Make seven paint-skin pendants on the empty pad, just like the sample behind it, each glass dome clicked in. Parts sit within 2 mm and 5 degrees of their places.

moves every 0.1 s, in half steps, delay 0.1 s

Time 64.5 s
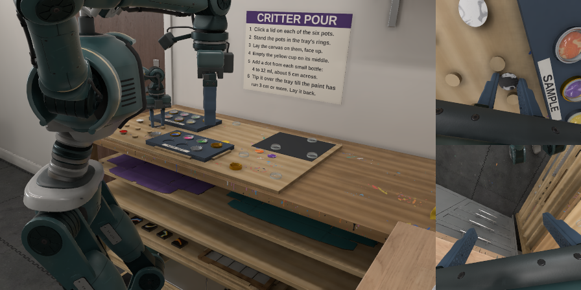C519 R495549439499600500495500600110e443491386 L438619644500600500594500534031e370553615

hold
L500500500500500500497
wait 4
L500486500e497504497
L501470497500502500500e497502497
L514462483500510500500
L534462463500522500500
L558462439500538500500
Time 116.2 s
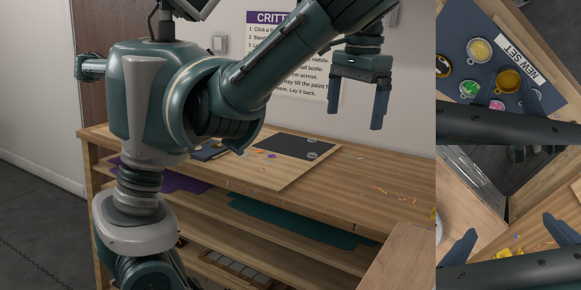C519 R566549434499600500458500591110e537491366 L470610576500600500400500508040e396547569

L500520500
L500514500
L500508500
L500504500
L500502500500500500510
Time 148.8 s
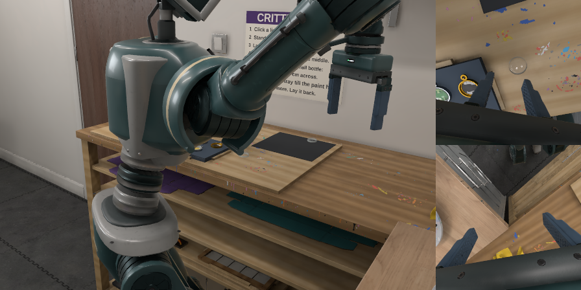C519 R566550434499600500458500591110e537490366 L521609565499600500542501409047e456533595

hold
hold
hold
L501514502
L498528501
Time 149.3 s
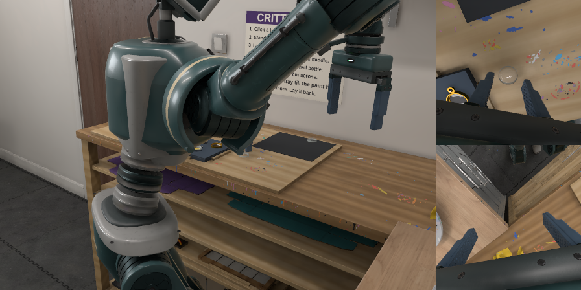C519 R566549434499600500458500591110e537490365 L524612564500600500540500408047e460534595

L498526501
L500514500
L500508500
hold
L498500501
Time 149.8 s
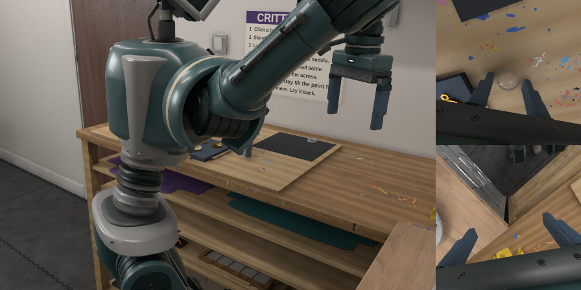C519 R566549434499600500458500591110e537490365 L524617564500600500540500408047e461536595

L500498500500500500476
L500500500
hold
hold
hold
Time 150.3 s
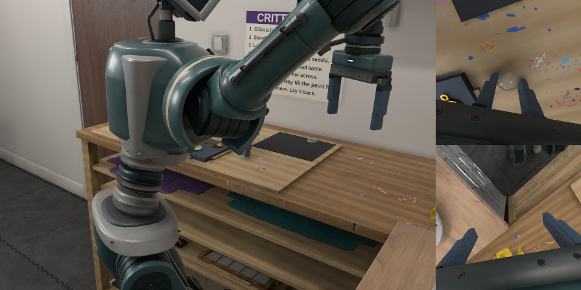C519 R566549434499600500458500591110e537490365 L524617564500600500539500408034e461536595

hold
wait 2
L500486500e496488500
L496470500e489484500
L480452505
L458448510
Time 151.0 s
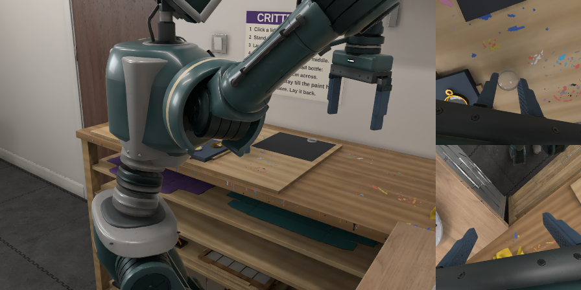C519 R566549434499600500458500591110e537491366 L524613564500600500539500408033e460534595

L429464517
L407482522
L398492527
L396496527
L400500532
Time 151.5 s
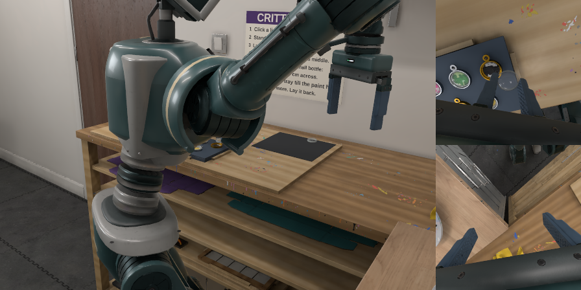C519 R566549434499600500458500591110e537490365 L502606569500600500540500408033e435537593

L403504538e376552440
L402506536e384552428
L405508528
L421510514
L445508499
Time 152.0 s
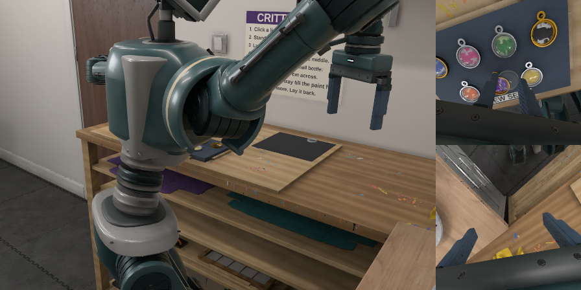C519 R566549434499600500458500591110e537491365 L476607577500600500540500408033e403550576

L472504495
hold
hold
hold
L500512500
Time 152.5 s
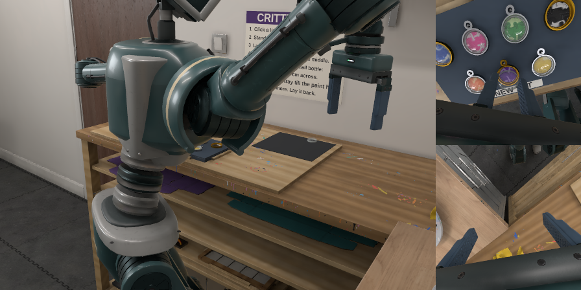C519 R566549434499600500458500591110e537491366 L470608577500600500540500408033e396551569

L497522499
L498522501
L500516500
L500514500e502506499
L500516500
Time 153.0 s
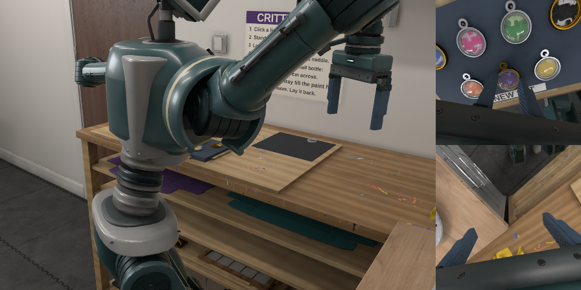C519 R566549434499600500458500591110e537491366 L470613577500600500539500408033e396550569

L501520502
L500526500
L500524500
hold
hold
L500512500
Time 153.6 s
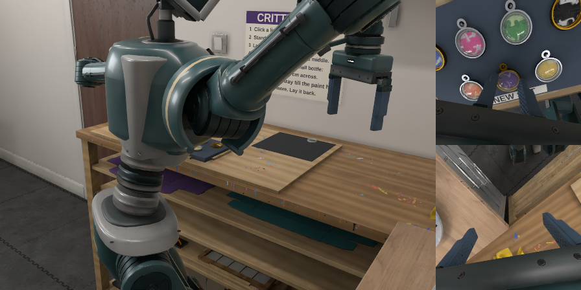C519 R566550434499600500458500591110e537490366 L470613577500600501539501408033e396551569

L500502500500500500507
L500500500
L500498500500500500510
L500498500500500500508
L500496500
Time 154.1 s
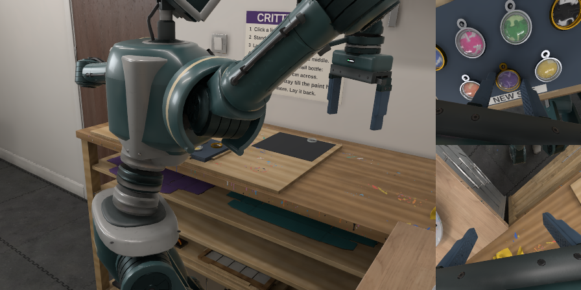C519 R566549434499600500458500591110e537491365 L470613577500600500539500408043e396551569

L500484500
L500470500
L500462500e498508496
L500464500
L500478500
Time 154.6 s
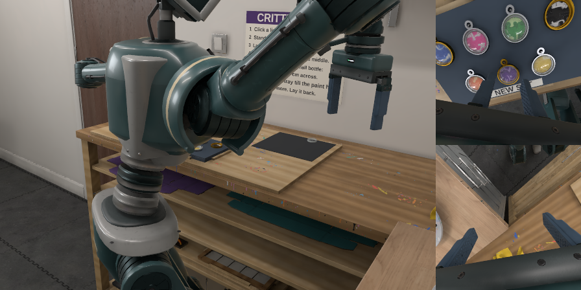C519 R566549434499600500458500591110e537490366 L470606577500600501539501408042e396551568

hold
L500500500
hold
B500500499
B500500491
B501499477
B501497460
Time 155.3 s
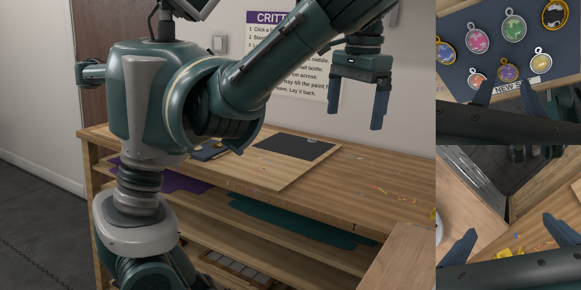C519 R566549433499600500459500591110e536491365 L471605577500600500538501408042e397552569

B502496447
B502496437
B503496431
B503496430
B502496434
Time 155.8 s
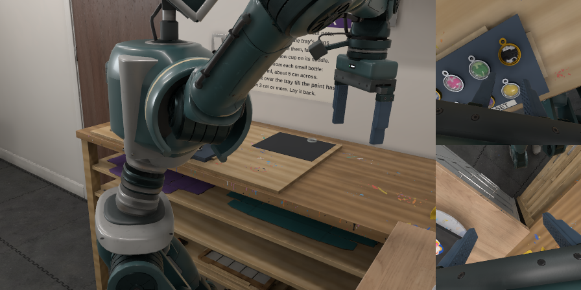C519 R560549413499600500478500598110e518491351 L496605572500600501519501402042e421552579

B502496442
B502497454
B501498469
B500499485
hold
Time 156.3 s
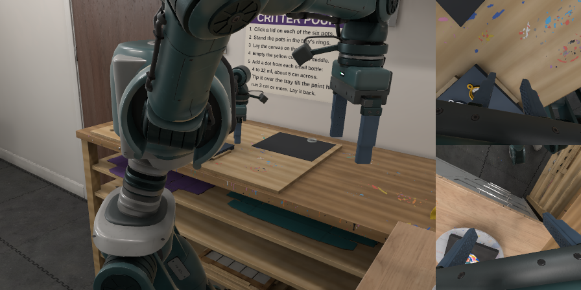C519 R551550394499600500498500600110e497491342 L519605563500600501500501400042e447552584

hold
hold
hold
hold
L518500511500498500505
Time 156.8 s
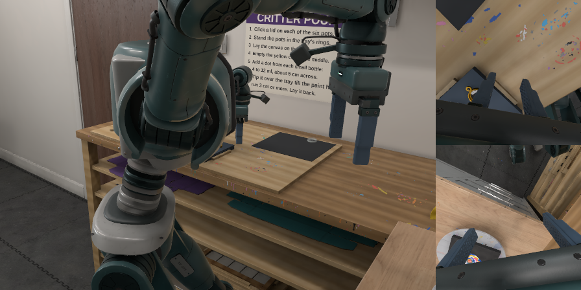C519 R550549393499600500498500600110e496491342 L519605562500600501499501400042e448552584

L542500525500494500500
L570502538498492501500
L589502552500490500500
L601502557499488498500
L601504557499486498500
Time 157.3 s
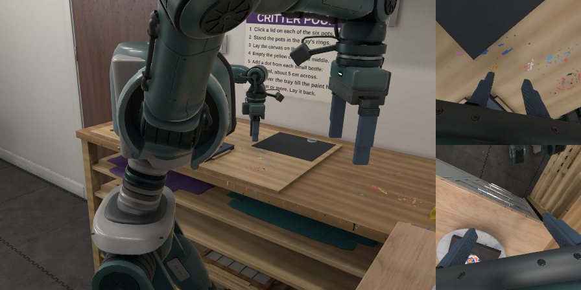C519 R550549393499600500498500600110e496491342 L535605572500600500506500400047e460548589

L601506557500486500500
L602508559502488499500
L602510559502488499500
L600512560502488499500
Re500500500 L602514559500488500500e604472481
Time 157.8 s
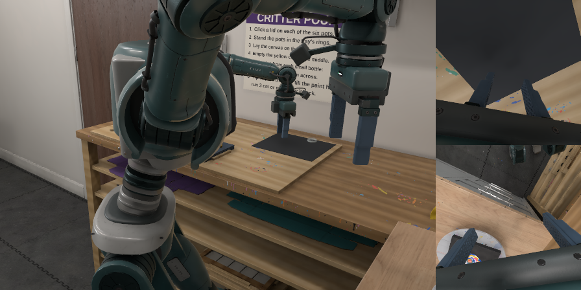C519 R550549393499600500498500600110e496491342 L562607588500600500518500402047e486540592

L601514557499488498500e610474472
L598512556501488497500
L590514553502488499500
L575514545502490499500e591524454
L557512533502492499500e573530458
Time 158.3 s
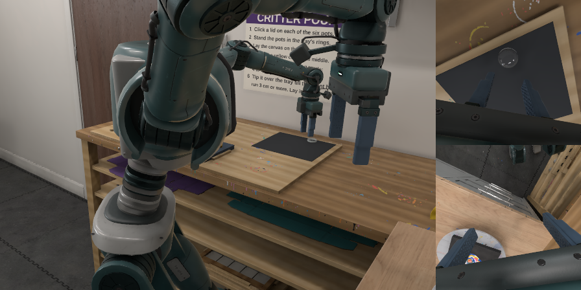C519 R550549393499600500498500600110e496491342 L588610603500600500529500404047e515536584

L531510521
hold
L501502502
hold
hold
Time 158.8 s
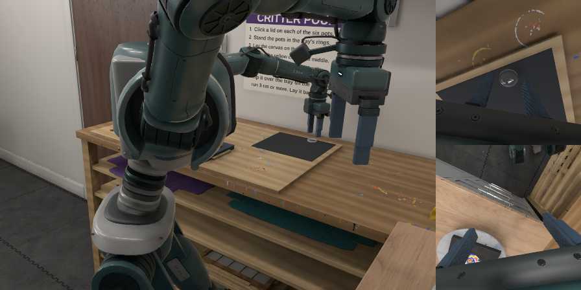C519 R550549393499600500498500600110e496491342 L593612606500600500531500405047e526540578

L497502499
L491504495
L490512493
L494520496
L499522498
L503516501
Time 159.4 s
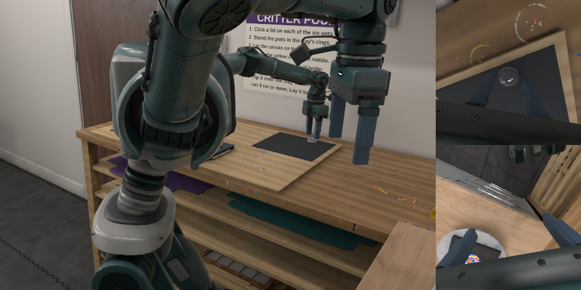C519 R550549393499600500498500600110e496491342 L592614605500600500531500405047e524541579

L500508500
L500504500
hold
L500500500500500500476
hold
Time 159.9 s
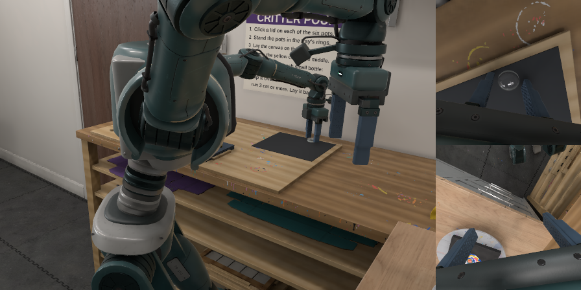C519 R550549393499600500498500600110e496491342 L592617605500600500531500405047e525542578

hold
hold
hold
hold
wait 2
L500486500
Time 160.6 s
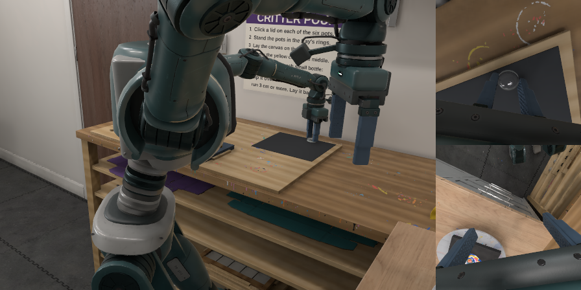C519 R550549393499600500498500600110e496491342 L592617606500600500531500405033e525542578

L497472497
L476470491
L452476487500498500500
L422484478
L398490469498498501500
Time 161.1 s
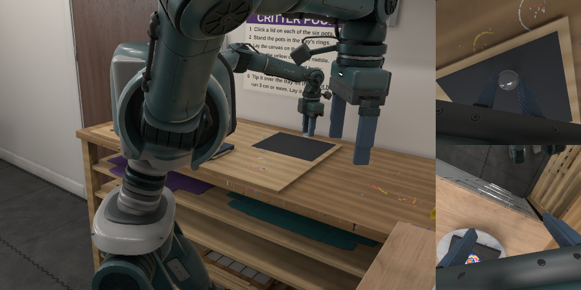C519 R550550393499600500498500600110e496491342 L585611603500600501532501405033e517538583

L382494463498498501500
L377494461498498501500
L374494460498498501500
L374492460499496503500
L374486460
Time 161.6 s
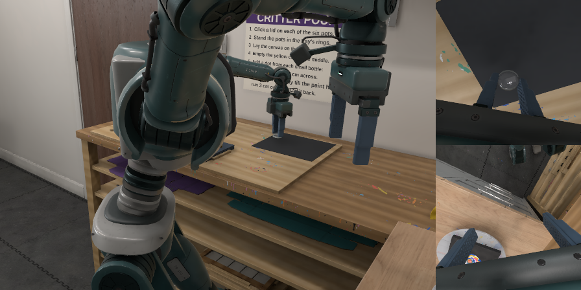C519 R550550393499600500498500600110e496491342 L554609593501600500534500406033e483541592

L373482461501498502500e371536477
L373488463500498500500e372536464
L375498462498498501500e377528452
L375506462499498503500e379518441
L375508462499498503500e381514427
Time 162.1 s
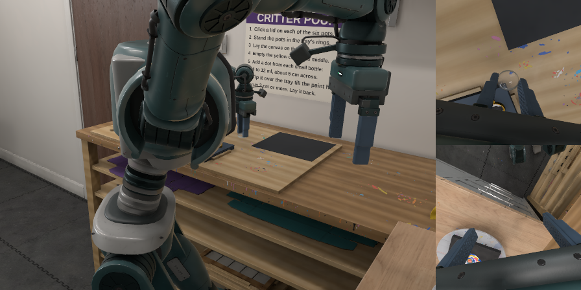C519 R550549393499600500498500600110e496490342 L521606582501600500536500407033e448550585

L396508468499498503500e400504429
L426506477e428498443
L459506488e463500466
hold
hold
